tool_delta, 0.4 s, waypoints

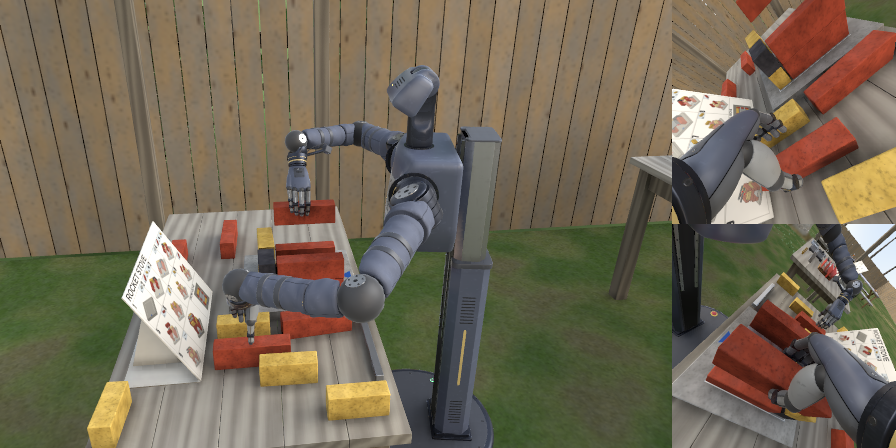R -101 714 1635, 0 100 0, 13 0 -99, 44, tips 16 17 124, 21 76 125, 4 76 126, -12 77 122, -27 88 110. L -216 844 1158, 0 100 0, 13 0 -99, 72, tips 15 -3 125, 21 -90 126, 4 -90 126, -12 -90 122, -28 -92 108. Base. Camera 951, 0 43 90, 100 0 0

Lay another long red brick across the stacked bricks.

R500501505499499500485t500531491i499483496m500490497r500496499l500501500 L500500514501499499492t500496500i500504500m500505500r500505500l500505501 B500500500
